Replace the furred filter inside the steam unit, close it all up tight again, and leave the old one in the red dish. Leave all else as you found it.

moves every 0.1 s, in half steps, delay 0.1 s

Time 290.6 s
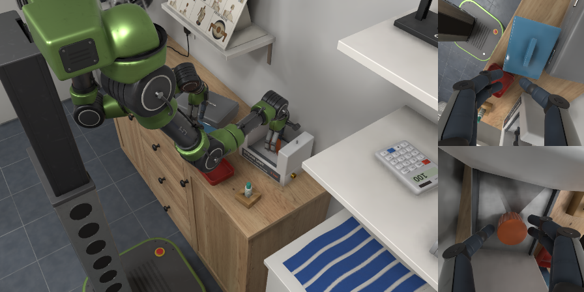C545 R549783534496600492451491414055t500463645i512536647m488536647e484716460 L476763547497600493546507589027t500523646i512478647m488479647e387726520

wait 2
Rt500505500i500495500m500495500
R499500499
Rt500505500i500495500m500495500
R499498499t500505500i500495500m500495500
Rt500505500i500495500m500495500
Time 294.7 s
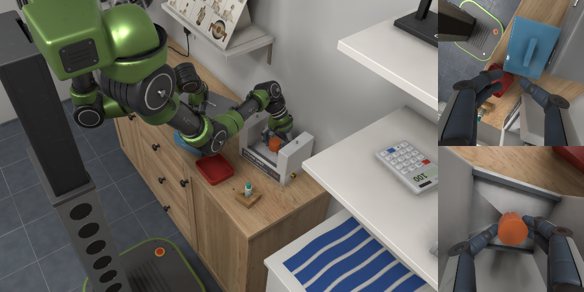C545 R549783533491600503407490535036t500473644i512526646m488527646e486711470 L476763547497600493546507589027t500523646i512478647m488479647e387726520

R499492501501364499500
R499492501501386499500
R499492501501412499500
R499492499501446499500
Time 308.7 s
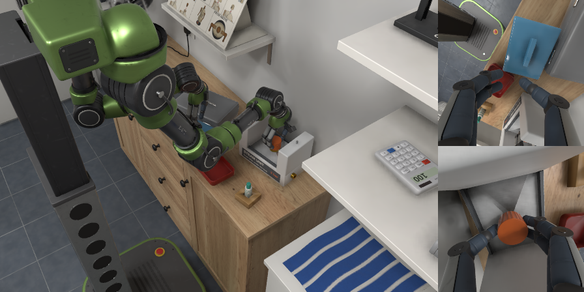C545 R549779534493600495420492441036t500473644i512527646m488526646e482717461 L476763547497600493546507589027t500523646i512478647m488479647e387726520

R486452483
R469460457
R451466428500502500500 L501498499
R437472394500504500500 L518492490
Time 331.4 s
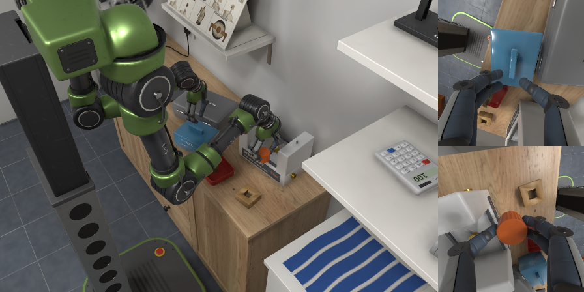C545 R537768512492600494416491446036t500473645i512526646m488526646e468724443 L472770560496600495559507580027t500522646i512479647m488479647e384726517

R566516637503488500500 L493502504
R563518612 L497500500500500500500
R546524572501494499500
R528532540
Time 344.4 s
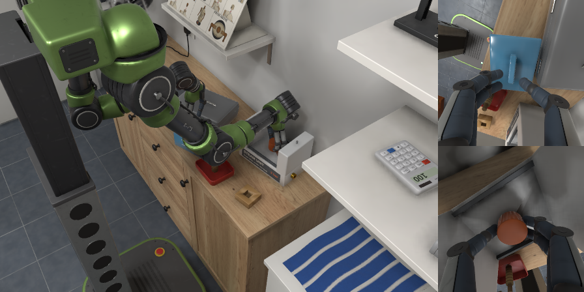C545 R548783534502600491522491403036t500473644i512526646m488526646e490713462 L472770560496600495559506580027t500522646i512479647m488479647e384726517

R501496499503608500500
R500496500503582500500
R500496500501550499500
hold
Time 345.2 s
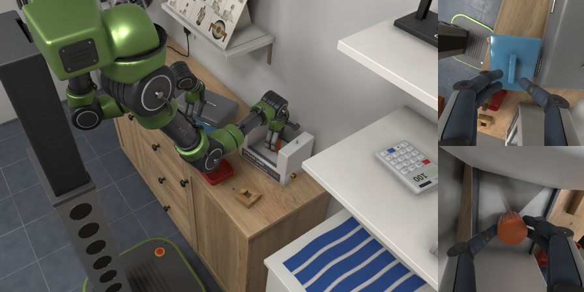C545 R548783534496600493450492414037t500472644i512527646m488527647e484717460 L472770560496600495559506580027t500522646i512479647m488479647e384726517

Rt500509498i500493499m500492499
Rt500499500i500501500m500501500
R500498500500496500500t500498500i500502500m500502500
R499498499500480500500t500497500i500502500m500502500
R497498500500456500500t500496500i500503500m500502500
R496498499500420500500t500496501i500504500m500504500
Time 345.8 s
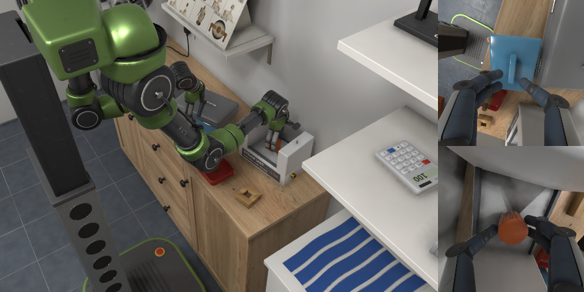C545 R549783534497600492455492411043t500470644i512530647m488530647e484716460 L472770560496600495559506580027t500522646i512479647m488479647e384726517

R494498497500390500500t500497501
R494498497500366500500t500498501
R496500499501354501500t500498500
R497498500501348501500t500499500
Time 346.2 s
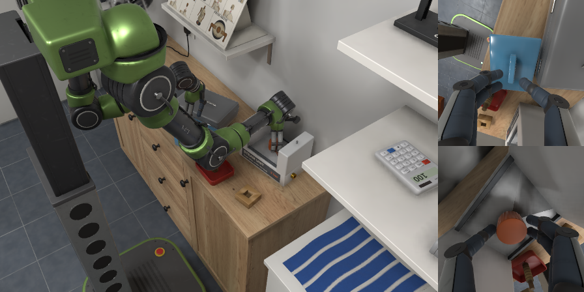C545 R548783534503600491522490403051t500466645i512533647m488534647e489714462 L472770560496600495559506580027t500522646i512479647m488479647e384726517

R497498500501346501500
R496496499501346501500
R496496499501346501500
R496496496501348501500
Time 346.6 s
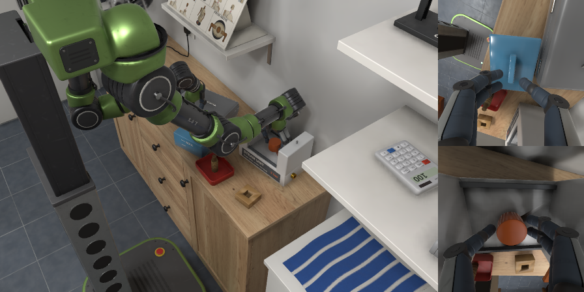C545 R548783534508600496588491453051t500465645i512534647m488534647e498706470 L472770560496600495559506580027t500522646i512479647m488479647e384726517

R496496496500348500500
R496496496500348500500
R497496497499346501500
R499496496499346501500
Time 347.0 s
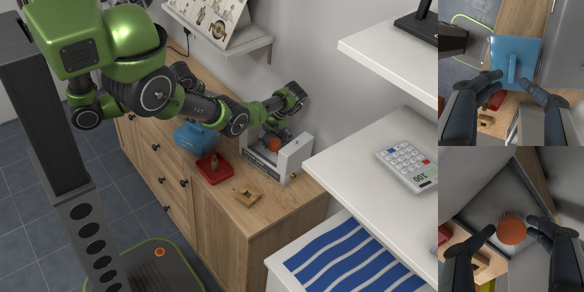C545 R548783534510599503596490525051t500465645i512534647m488534647e502699477 L472770560496600495559506580027t500522646i512479647m488479647e384726517

R499496496499348501500
R497498494499350499500
R499496496499358499500
R497498494499382499500
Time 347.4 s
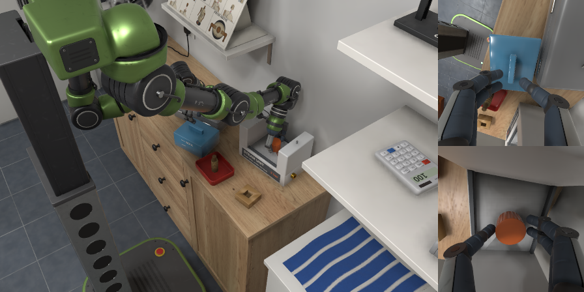C545 R548783534503599509537490593051t500465645i512534647m488534647e501695483 L472770560496600495559507580027t500522646i512479647m488479647e384726517

R499496496497412500500
R499498496499446499500
hold
hold
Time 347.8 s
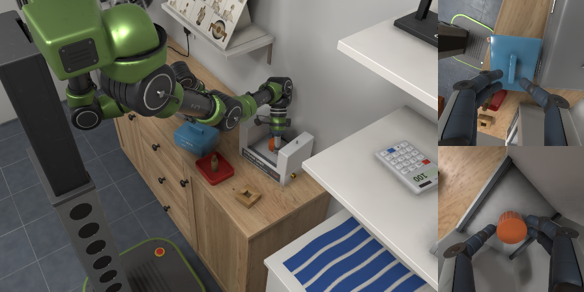C545 R548783533500600509498491600051t500465645i512534647m488534647e497698482 L472770560496600495559506580027t500522646i512479647m488479647e384726517

hold
hold
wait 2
Rt500505500i500495500m500495500
R499500499
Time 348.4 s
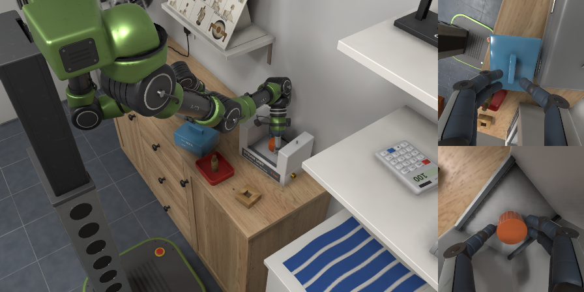C545 R548783534500600509497491600051t500465645i512533647m488534647e497699481 L472770560496600495559506580027t500522646i512479647m488479647e384726517

Rt500505500i500495500m500495500
R499498499t500505500i500495500m500494500
Rt500499500i500495500m500494500
Rt500499500i500501500m500498500
Rt500513496i500491497m500491497
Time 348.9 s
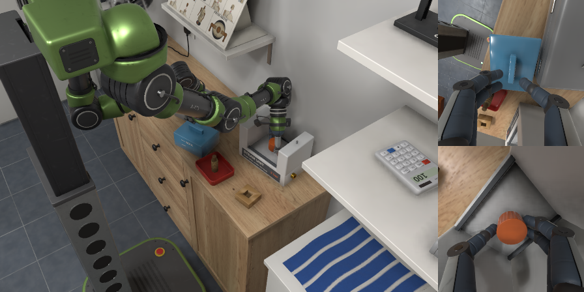C545 R548783534500600509497491600042t500469646i512528647m488527647e497699482 L472770560496600495559507580027t500522646i512479647m488479647e384726517

R499498496500504500500t500528490i500481494m500481493
R497496497500520500500t500536484i500473491m500473490
R497496497500542500500t500533485i500474491
R496496499501574501500i500473491m500473490
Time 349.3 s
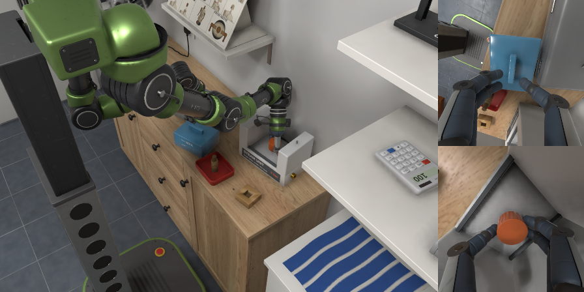C545 R548783533500600509502491600036t500473644i512527646m488526646e497698482 L472770560496600495559507580027t500522646i512479647m488479647e384726517

R496496501501604501500
R496496501501624501500t500532486
R496496501499634501500
R496496501500636503500
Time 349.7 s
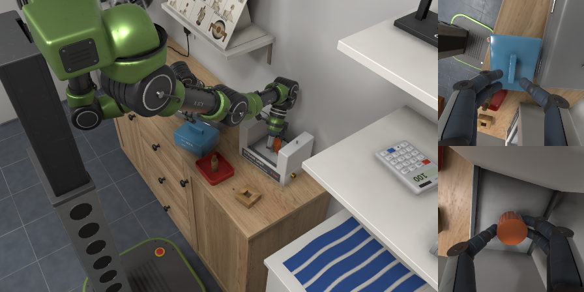C545 R548784533506600508562490578036t500473644i512527646m488526646e503693483 L472770560496600495559506580027t500522646i512479647m488479647e384726517

R496496501500638503500
R497496503501638501500
R497496503501638501500
R497496503501638501500
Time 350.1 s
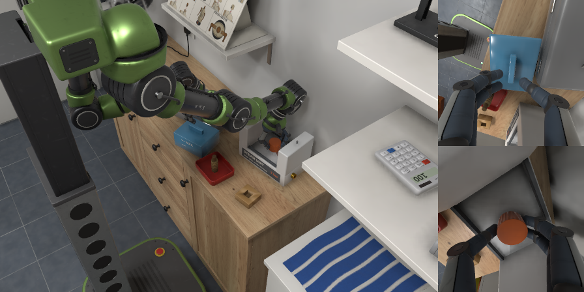C545 R548784534509600502597491523036t500473644i512527646m488526646e503696479 L472770560496600495559507580027t500522646i512479647m488479647e384726517

R499496504501638501500
R500496503501638501500
R500496503501638501500
R500496503503638500500
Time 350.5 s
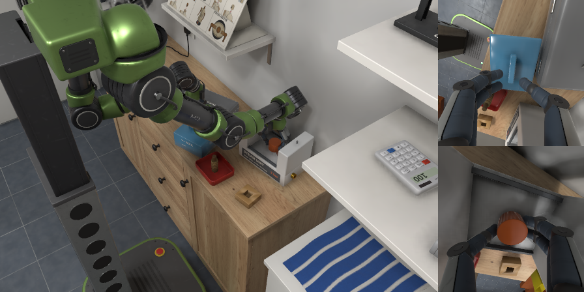C545 R548784534507600494581491442036t500473644i512527646m488526646e497707469 L472770560496600495559506580027t500522646i512479647m488479647e384726517

R501496501503638500500
R501496501503638500500
R501496501503632500500
R501496501503610500500
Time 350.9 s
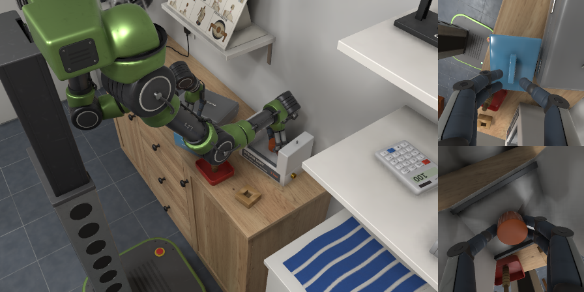C545 R548784534501600491518491402036t500473644i512527646m488526646e489714462 L472770560496600495559507580027t500522646i512479647m488479647e384726517

R501496501501584499500
R500496500501552499500
Rt500531487m500470489
R494496500500512500500
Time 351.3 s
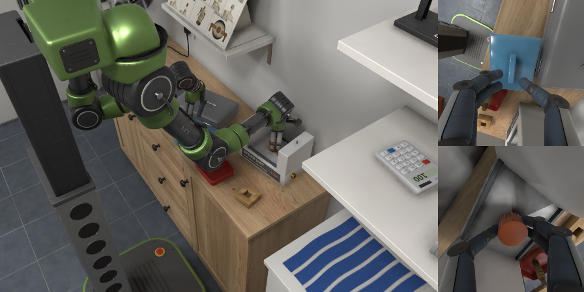C545 R549784534499600492483492402035t500474644i512525646m488528647e486715461 L472770560496600495559507580027t500522646i512479647m488479647e384726517

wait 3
Rt500516495i500487496m500483495
R492494500t500499500i500499500m500499500
Rt500499500i500501500m500501500
Rt500498500i500502500m500502500
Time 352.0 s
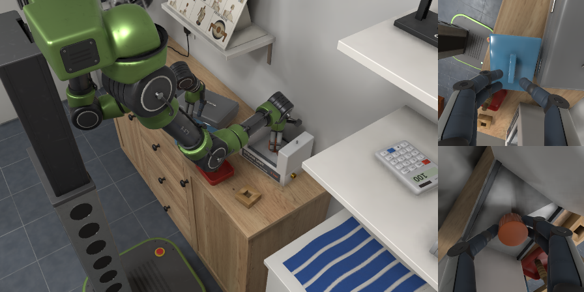C545 R549783534499600492481492402039t500472644i512526647m488530647e486716460 L472770560496600495559506580027t500522646i512479647m488479647e384726517

Rt500497500i500503500m500503500
Rt500493500i500507499m500506499
Rt500494501i500507499m500504499
hold
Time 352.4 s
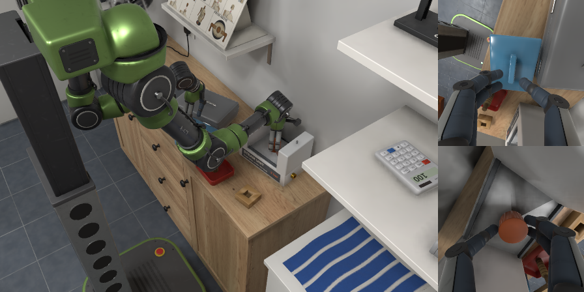C545 R548783535499600492480492402046t500469644i512531647m488533647e486716460 L472770560496600495559506580027t500522646i512479647m488479647e384726517

Rt500498501i500502500
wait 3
R499500496
hold
hold
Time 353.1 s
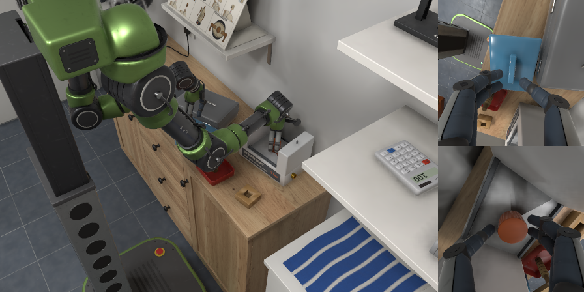C545 R548783534498600492480492402054t500464645i512536646m488535646e486716460 L472770560496600495559506580027t500522646i512479647m488479647e384726517

hold
hold
R499476499 L499518496
R499454499 L499538496
R496442493 L497562494
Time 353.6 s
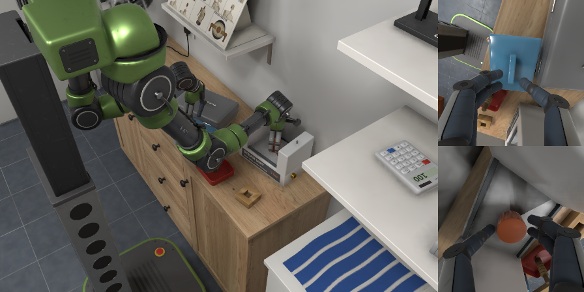C545 R548782534498600492480492402054t500464645i512536646m488535646e485716460 L472772560496600495559506580027t500522646i512479647m488479647e384726517

R489444483 L497574497
R473456456 L497568497
R457464425500502500500 L499552499
R437472388500504500500 L499530499
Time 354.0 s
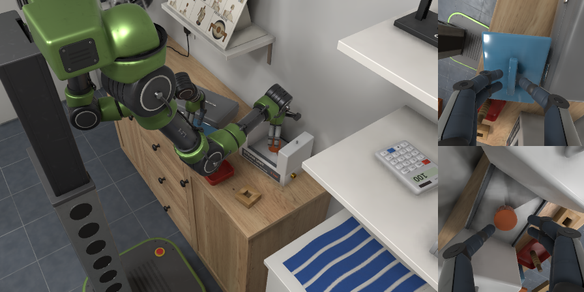C545 R545773529499600492480492402054t500464645i512536646m488535646e481719455 L472784560496600495559507580027t500522646i512479647m488479647e383726517

R427476361500506500500
R427482341501508501500
R437488331501510501500
R453498324501512501500
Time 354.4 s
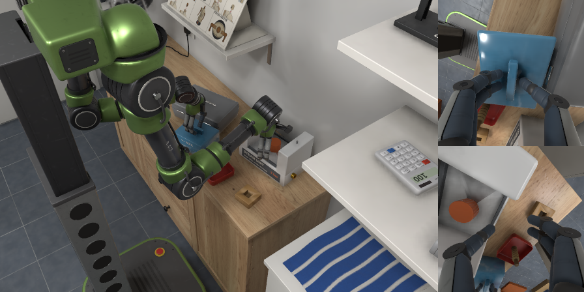C545 R534770506498600493476493403054t500464645i512536646m488535646e465725438 L471785559496600495559506580027t500522646i512479647m488479647e383726517

R465506323500514500500
R478514325500514500500
R485516334499512501500
R491516363497510500500
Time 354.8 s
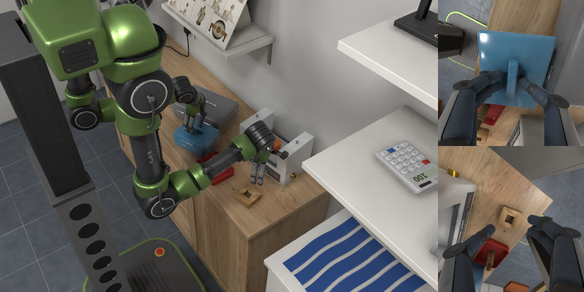C545 R530771478498600494469494405054t500464645i512536646m488535646e449726426 L472785559496600495559506580027t500522646i512479647m488479647e383726517

R493512397
R496508439
hold
R499500490500500500500
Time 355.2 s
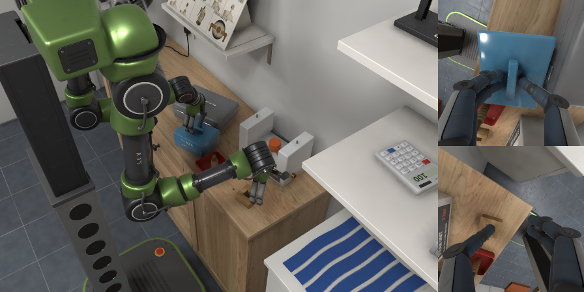C545 R529773465497600494466493406054t500464645i512536646m488535646e443726425 L472785559496600495559506580027t500522646i512479647m488479647e383726517

hold
hold
Lt500501500
L499498499t500495500i500505500m500505500
hold
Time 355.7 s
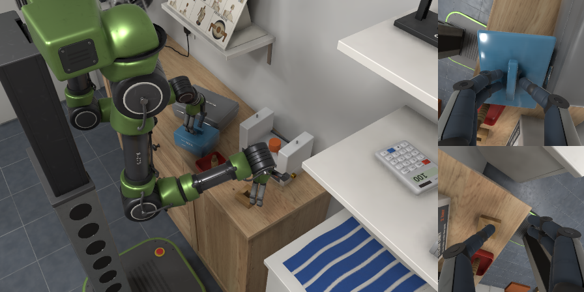C545 R529773464497600494466493406054t500464645i512536646m488535646e443726425 L472785559496600495559506580025t500522646i512479647m488479647e383726517

Lt500495500i500505500m500505500
Lt500495500i500506500m500505500
Lt500495500i500505500m500505500
Lt500494500i500506500m500505500
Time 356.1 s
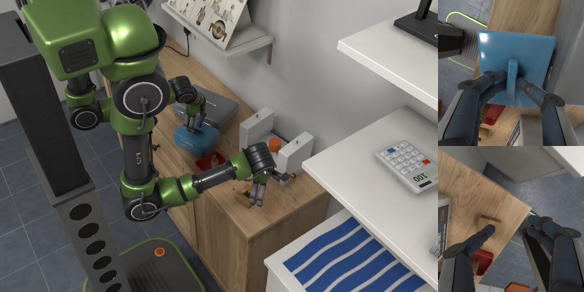C545 R529773464497600494466493406054t500464645i512536646m488535646e443726425 L472785559496600495559506580012t500515646i512486647m488486647e383726517

Lt500500499i500501500m500506500
Lt500493497i500506498m500506498
L499488499t500480490i500516493m500515493
L499466499t500469482i500524488m500523488
L503430494t500467479i500526486m500525486
